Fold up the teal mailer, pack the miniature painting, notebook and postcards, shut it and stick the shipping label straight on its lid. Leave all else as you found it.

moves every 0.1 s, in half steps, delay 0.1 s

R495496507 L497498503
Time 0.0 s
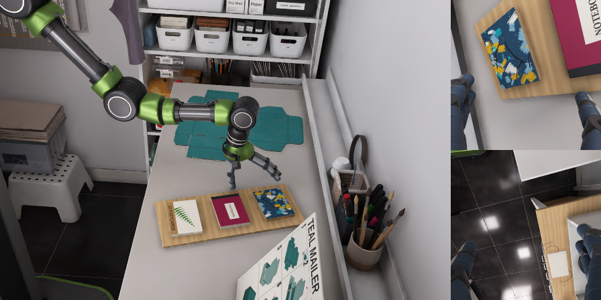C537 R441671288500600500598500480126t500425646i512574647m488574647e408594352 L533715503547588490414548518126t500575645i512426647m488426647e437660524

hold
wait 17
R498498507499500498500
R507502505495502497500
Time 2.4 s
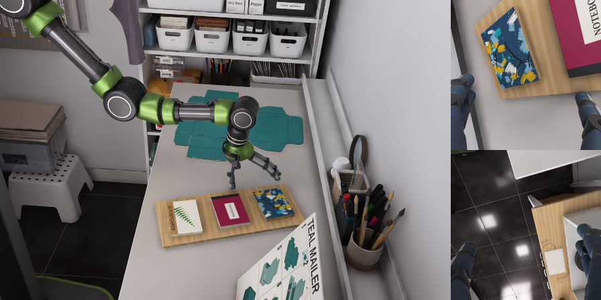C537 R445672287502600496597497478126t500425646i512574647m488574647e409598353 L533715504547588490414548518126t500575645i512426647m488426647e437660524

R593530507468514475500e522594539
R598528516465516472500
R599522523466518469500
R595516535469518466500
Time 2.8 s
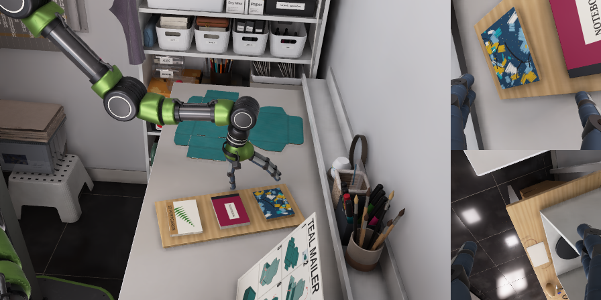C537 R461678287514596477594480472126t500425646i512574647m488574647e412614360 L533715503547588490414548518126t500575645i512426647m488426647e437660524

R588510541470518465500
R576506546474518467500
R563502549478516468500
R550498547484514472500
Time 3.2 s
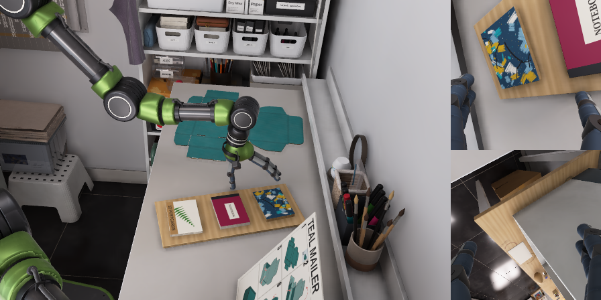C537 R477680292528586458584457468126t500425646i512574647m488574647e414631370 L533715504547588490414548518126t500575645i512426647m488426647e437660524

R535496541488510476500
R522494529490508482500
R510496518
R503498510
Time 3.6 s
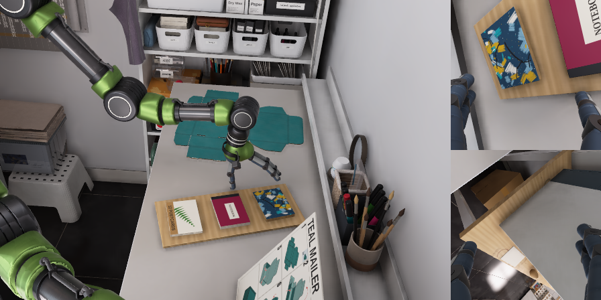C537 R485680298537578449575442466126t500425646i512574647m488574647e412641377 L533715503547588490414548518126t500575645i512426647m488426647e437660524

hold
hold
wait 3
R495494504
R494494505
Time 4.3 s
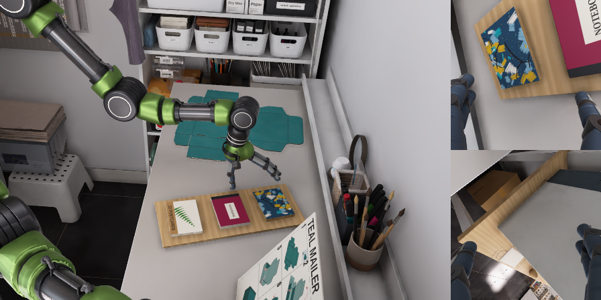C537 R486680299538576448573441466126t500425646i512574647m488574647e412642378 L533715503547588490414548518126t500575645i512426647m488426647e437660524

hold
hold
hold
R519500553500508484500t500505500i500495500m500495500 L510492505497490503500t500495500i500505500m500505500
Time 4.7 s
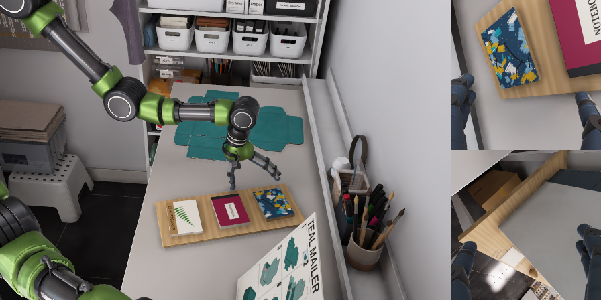C537 R486680300538576448573441466126t500425646i512574647m488574647e412643378 L533715503547588490414548518126t500575645i512426647m488426647e437660524

R539506604500516469500t500512500i500488500m500488500 L521484509497480505500t500488500i500512500m500512500
R547510644502522459500t500511500i500489500m500489500 L529476512497472508500t500488500i500512500m500512500
R543512655507522459500t500511499i500490499m500490499 L527476514497470508500t500489500i500511500m500511500
R533514659513520463500t500511500i500489500m500489500 L523476512495470510500t500489500i500511500m500511500
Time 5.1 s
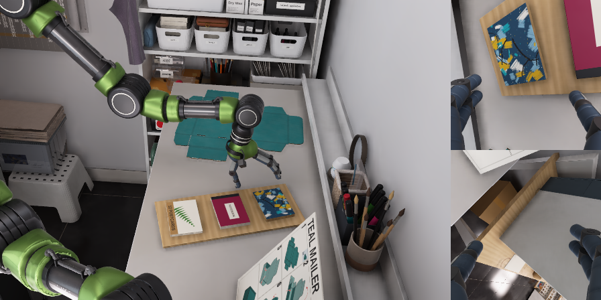C537 R491681313544571445562431461111t500435646i512563647m488563647e410652386 L536713504545589494412546509111t500565646i512437647m488437647e441656523

R526518657518518466500t500511500i500489500m500489500 L519480510495470510500t500489500i500511500m500511500
R519520655521518469500t500512500i500488500m500488500 L508488509491470508500t500489500i500511500m500511500
R516522654525516471500t500511498i500489498m500489498 L497498508487470506500t500489499i500511498m500511498
R516522654529514473500t500511493i500489493m500489493 L485508507484472506500t500489494i500511493m500511493
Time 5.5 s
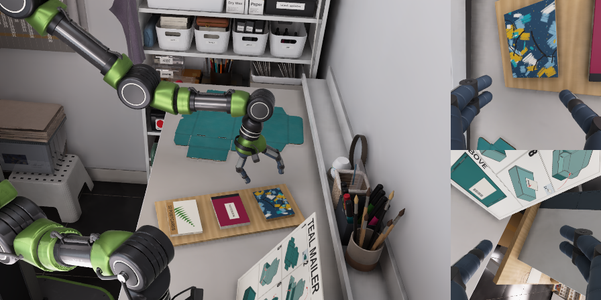C537 R497684340552566445541425448084t500449646i512550647m488550647e404664400 L540710506541591499409541491085t500552646i512450647m488450647e448649524

R517522656532512473500t500512487i500487487m500487487 L481514506483474504500t500488489i500512488m500512488
R517522656535512473500t500512486i500488486m500488486 L475516505483474504500t500488485i500512486m500512486
R516526654537512476500t500503500i500499500m500499500 L475518505481474506500t500494495i500501500m500501500
R512528653541512481500t500509497i500495498m500495498 L474514504481474506500t500492498i500505499m500505499
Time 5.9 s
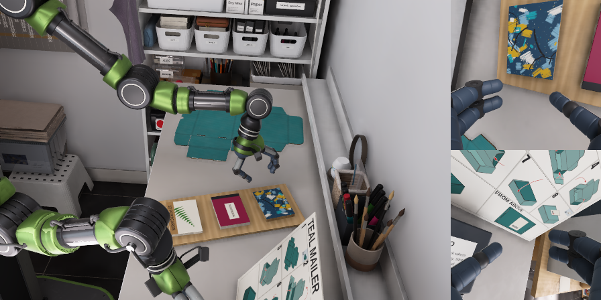C537 R500688367558566452524430433052t500464634i512533635m488533635e397671411 L538712507539592496411536472053t500536636i512466635m488466635e446651526

R509530653545512485500t500501499i500500499m500501500 L473514502481474506500t500498498i500501498m500501498
R506532652548512488500t500508495i500493496m500493496 L472512501482474507500t500494497i500506496m500506496
R503532652550510491500t500512494i500491496m500490496 L470512502481474508500t500489494i500509496m500509496
R499534650551510496500t500516492i500488496m500487495 L470512502481474508500t500502498i500500497m500500497
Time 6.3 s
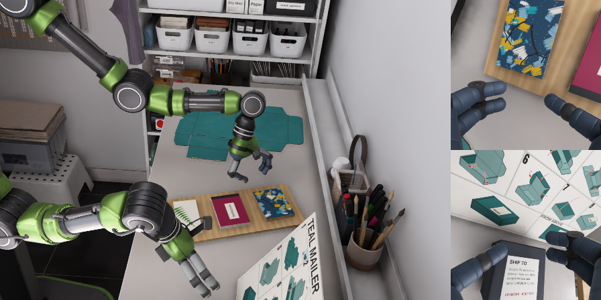C537 R503693394561571464511448415044t500470632i512531633m488531634e392675419 L533715507536593492416529455044t500530632i512469633m488469633e442656529

R497536650552510500500t500497499i500501498m500502498 L470510502481476508500t500504499i500498498m500498498
R492538648552510506500t500489502i500507500m500507500 L469508500481476511500
R490540648553510510500 L469506500481476511500
R485540649556510513500i500504500 L467506499481476511500t500501500
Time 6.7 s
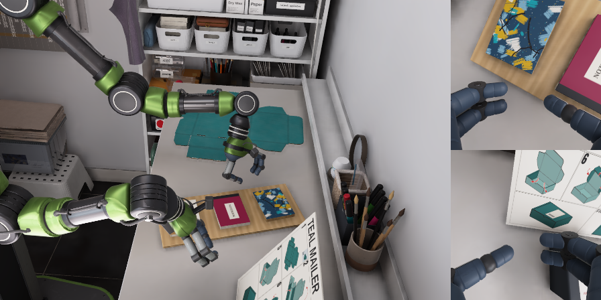C537 R503700421560578483504476403034t500474629i512526630m488526630e388677424 L528717507532594487422518440043t500530629i512470631m488470631e437660532

R481540647557512517500 L466504497481478511500
R476538647556512523500 L465502496481478511500
R474538645556512526500 L465500496480478514500
R470538644557514530500 L465500496480478514500
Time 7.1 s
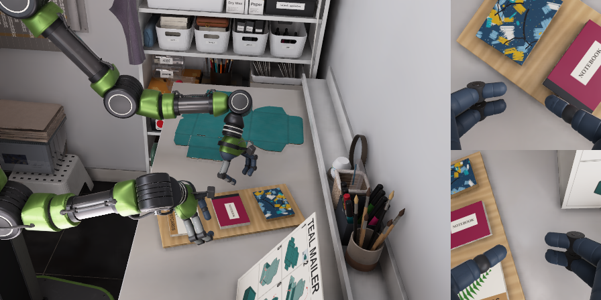C537 R500707447551586506498509400044t500469630i512530630m488530631e386678428 L523718507528594480431506428044t500531629i512470631m488470631e433664534

R468536635553514531500 L465496496480480514500
R475524595538510523500 L463496497480480514500
R486512549520504512500 L464492494480480514500
L461492494479480515500
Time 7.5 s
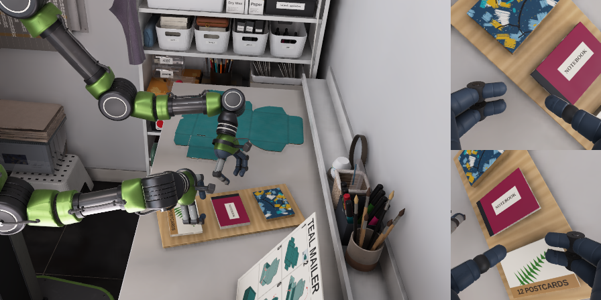C537 R495713471537588529486536408044t500469630i512530630m488530631e385678431 L517718506523593473441491420044t500531629i512470631m488470631e428668536

L462490493479482515500
L461490494479484515500
L459488493480484517500
L459486493479484518500
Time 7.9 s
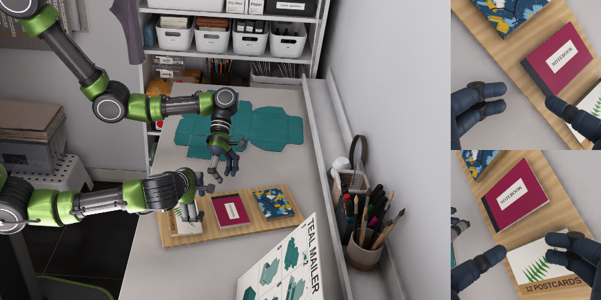C537 R494714473536588532485539409044t500469630i512530630m488530631e385678431 L511717505518591464452476416044t500531629i512470631m488470631e422671538

L461486494480486517500
L472488495486490512500
L485494497
hold
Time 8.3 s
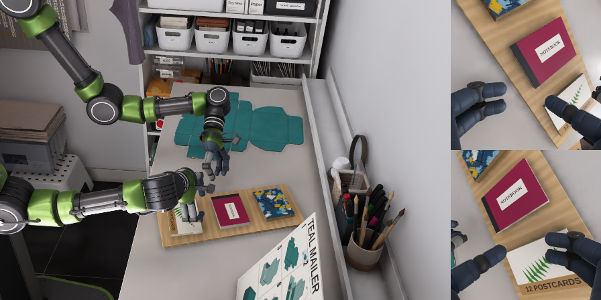C537 R494714473536588532485539409044t500469630i512530630m488530631e385678431 L504714504513588455462462416044t500531629i512470631m488470631e417674539

hold
hold
hold
R497498497 L496496498
hold
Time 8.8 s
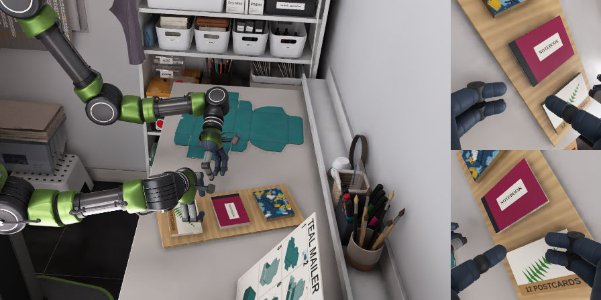C537 R494714473536588532485539409044t500469630i512530630m488530631e385678431 L504714504512588454463461416044t500531629i512470631m488470631e417674539

R499500496
hold
hold
R497498500
hold
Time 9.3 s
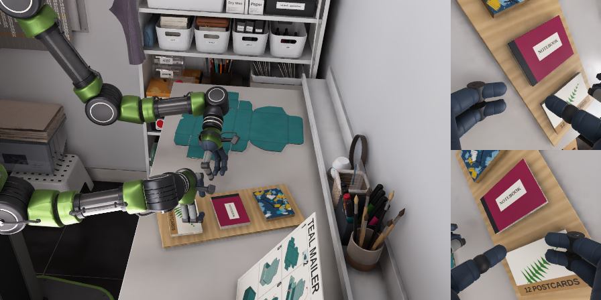C537 R495714472536588532485539409044t500469630i512530630m488530631e386678431 L504714504512588454463461416044t500531629i512470631m488470631e417674539

B500502500
B500508502
B501517504
B501526506
L499500508497500500500 B501534508
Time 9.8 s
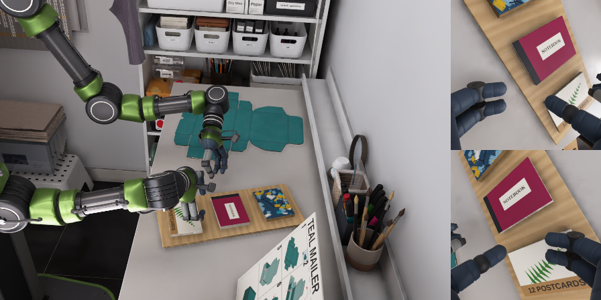C537 R495714475536587533486540409044t500469630i512530630m488530631e387678435 L504714507513588455463462415044t500531629i512470631m488470631e417674543

B501542511
B501548512
B502554513
B502558514
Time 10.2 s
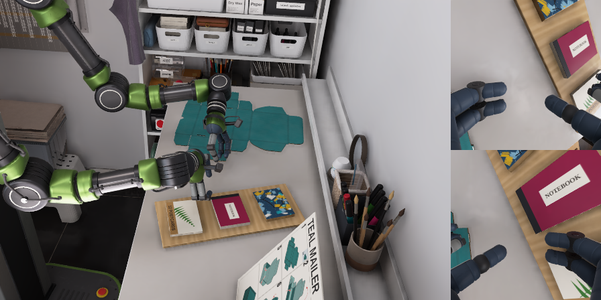C537 R499714498535588533488539409044t500469630i512530630m488530631e392678453 L508714529514588454466461415044t500531629i512470631m488470631e419674562

B501561516
B501563516
B502564516
B502564516
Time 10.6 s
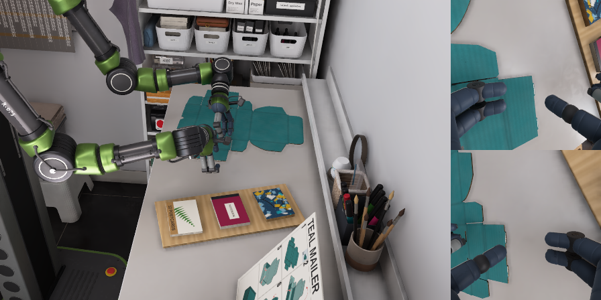C537 R505714530533588535492539408044t500469630i512530630m488530631e399678481 L511714562516588455470461413044t500531629i512470631m488470631e422674591

B501562516
B501559514
B501555513
B501549512
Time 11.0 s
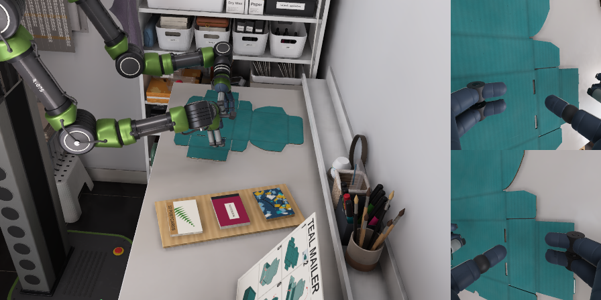C537 R508714565532588536497539408044t500469630i512530630m488530631e405678509 L513714597518588455474460412044t500531629i512470631m488470631e423674620

B501543511
R498498494 B501536509
B501528507
B501519505
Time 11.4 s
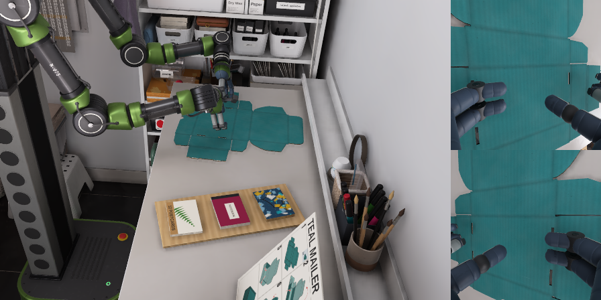C537 R510714589530588537500539408044t500469630i512530630m488530631e409678530 L514714621520588456477460411044t500531629i512470631m488470631e422674642

B501510503
hold
hold
L497498497
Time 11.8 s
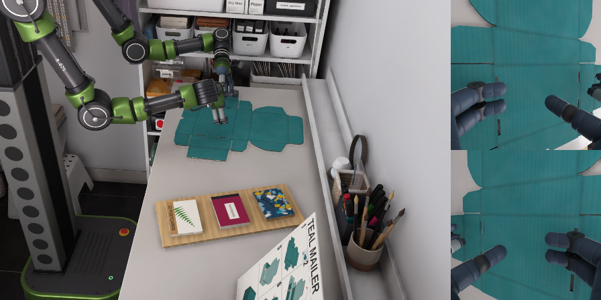C537 R510714595530588537501539408044t500469630i512530630m488530631e410678536 L514714628520588456478460411044t500531629i512470631m488470631e422674647

hold
hold
R494526492 L494526492
R489554483 L490552482
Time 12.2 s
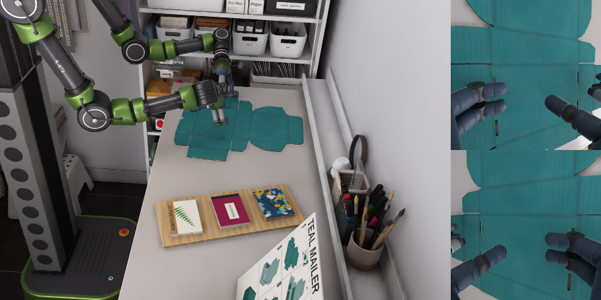C537 R510714595530588538501539408044t500469630i512530630m488530631e410678536 L514714627520588456478461411044t500531629i512470631m488470631e422674647

R489572481 L489568481
R492568488 L491566487
R496552495 L495552494
R499538498 L497538500
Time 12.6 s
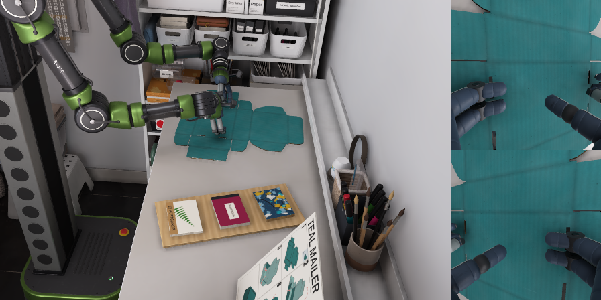C537 R509724593530588538501539408044t500469630i512530630m488530631e408679535 L513724625520588456478461411044t500531629i512470631m488470631e421675647

R497520500 L498520501
hold
R498516501501500502500 Lm500497502
Rm500503502 Lm500496502
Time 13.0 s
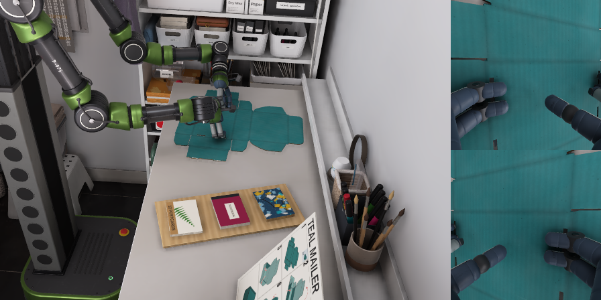C537 R509727592531588537501538408043t500469630i512530630m488528629e409678535 L513727625521588457477462410043t500531629i512470631m488473629e422674647

R497514503m500504502 Lm500495503
R497514500m500504503 L496514495
R494514487m500505503 L493514482m500494504
R488514471504498502500 L486514468494498502500
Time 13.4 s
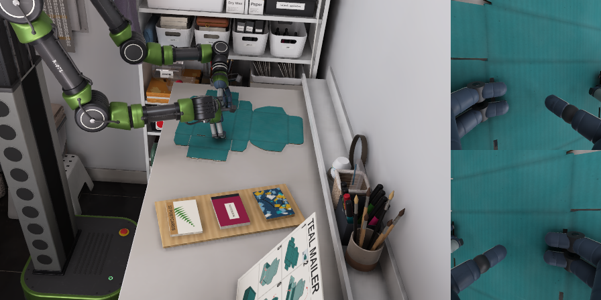C537 R509727592530588536500537407042t500469630i512530630m488527629e409678535 L513727625521589459477463410042t500531629i512470631m488473629e422675646

R485514458504496502500m500507504 L481514453m500494504
R481512450m500510504 L477514446494496502500
R483512449504496499500m500512504 L476514444m500496505
R483512449504496499500m500513504 L476514444494496502500
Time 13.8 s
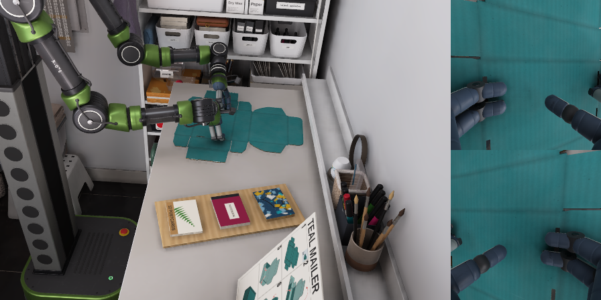C537 R508727587529589536502537407041t500469630i512530630m488524630e407679533 L511727620521589459479463409044t500531629i512470631m488470629e419676644

R484514450m500513504 L477516446494496502500
R484514450503496500500m500514504 L477516446493496501500m500496505
R486514449503496500500m500515504 L477516446494496500500m500496506
R484514448504496502500m500516504 L476516447494496500500
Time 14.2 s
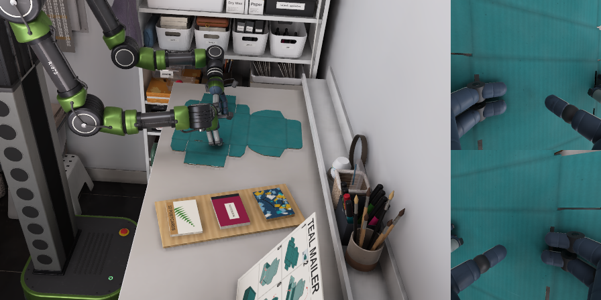C537 R506727579529588537504538407041t500469630i512530630m488525630e405680531 L508727612522589459481463409044t500531629i512470631m488470629e415678641

R483514446504496502500m500517504 L476516447494496502500
R483514446504496502500m500518504 L477516446494496502500m500495506
R484514448503496500500 L476516444494496502500
R483514449503496500500m500519504 L477516446496496501500m500493505
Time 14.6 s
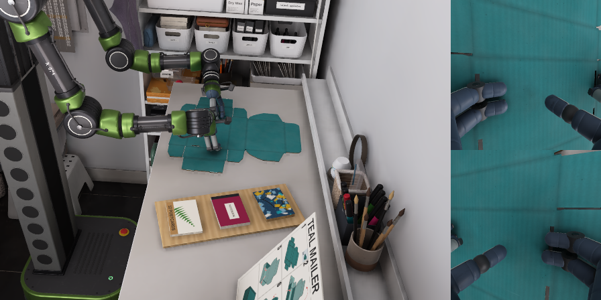C537 R503727571528588538506538408041t500469630i512530630m488525630e403681529 L506727604523589460483463409043t500531629i512470631m488472630e410680639

R483514449503496500500m500520504 L477516446496496501500m500493505
R484514450 L477516449496496501500
R487514464m500520504 L483516462m500492505
R492514478m500520504 L488516476
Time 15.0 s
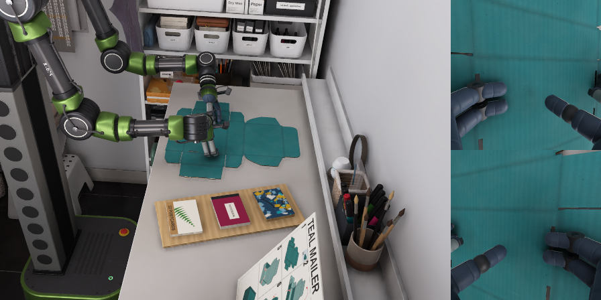C537 R501727563527588538508538408042t500469630i512530630m488527630e402681527 L503727596524589461485463408043t500531629i512470631m488472631e407681637

Rm500520504 Lm500492505
Rm500520504
Rm500521504
R498510494t500496502i500504502m500526505 L495512494t500504503i500496502m500487507
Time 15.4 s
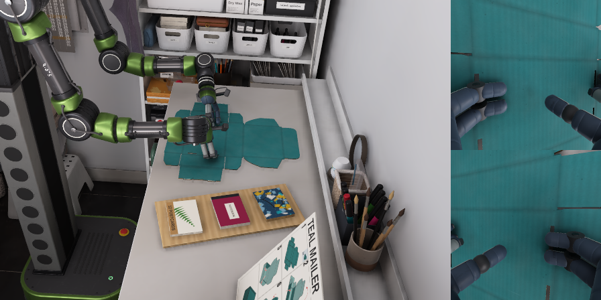C537 R501727561527588538508538408043t500469630i512530630m488528630e401681527 L502727594524589460485463408043t500531629i512470631m488471630e406681637

R505480490t500492508i500506507m500530509 L496490498500496497500t500512514i500488514m500474517
R518452484503504503500i500506507m500531509 L495470504505494490500t500511515i500487516m500472519
R549450474501516504500i500505505m500529507 L500474513516488481500i500491511m500475515
R578468468499530508500m500517503 L507492523525486474500t500504505
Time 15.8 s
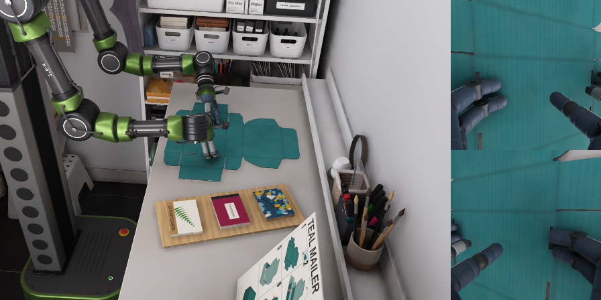C537 R502724560527588538507538408061t500462636i512536636m488545638e402681526 L501724594526589462486465407061t500541641i512458643m488468643e404681636

R602484463499540511500i500501501m500490501 L506510532531484471500m500482501
R611494461498542513500m500480499 L507514536531482468500t500502500m500484499
R612498459495542512500m500480498 L504516536532482467500
R614498458495542512500 L504516536534482466500m500486498
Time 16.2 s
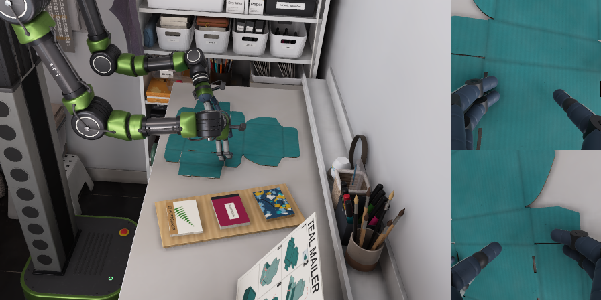C537 R517720554528590533486537408066t500461638i512538638m488549640e413677525 L504723599543588481490483402072t500545646i512456647m488456650e396683636

R614498458495544512500 L504516533535482467500m500490498
R616498457493544511500m500498500 L506516532532484470500m500495498
R614500455493544511500 L504516523523488478500m500501499
R607500459495540510500 L502520514514492486500m500509499
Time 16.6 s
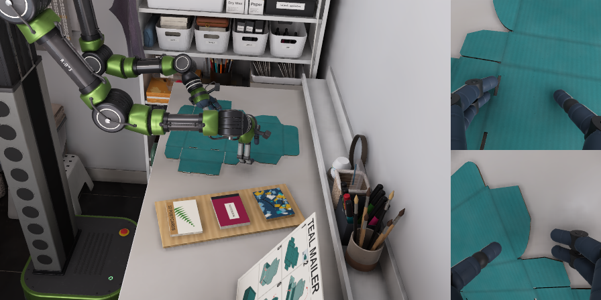C537 R538720546527593523460533414060t500461638i512538638m488539639e429669524 L505725605560580504500505400078t500545645i512456647m488444648e387684637

R575498470497530505500 L499526508m500510500
R538498486497516503500 L498534504t500498501m500508500
L498536504m500505500
Lt500498502
